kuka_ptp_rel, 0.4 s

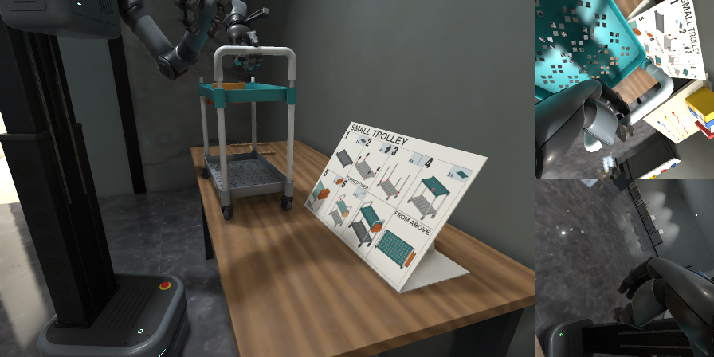R joints 113 54 -120 91 133 -108 167, 486 -261 493, -31 14 -94, -66 -74 11, 25, tips 17 26 123, 25 68 124, 6 68 124, -13 41 67. L joints 27 12 -31 108 46 -73 160, 576 -104 460, 33 -94 -4, -1 -5 100, 12, tips 17 -33 123, 25 -61 124, 6 -61 125, -13 -42 57. Torso joints 853. Base. Camera 643 -893 413, -4 94 -35, 100 5 0

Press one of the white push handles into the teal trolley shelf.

R: GRIP(25.2)
L: PTP_REL {A1 -0.39, A2 -0.02, A3 -0.16, A4 -0.14, A5 -0.15, A6 0.36, A7 -0.31}
L: GRIP(0.0)
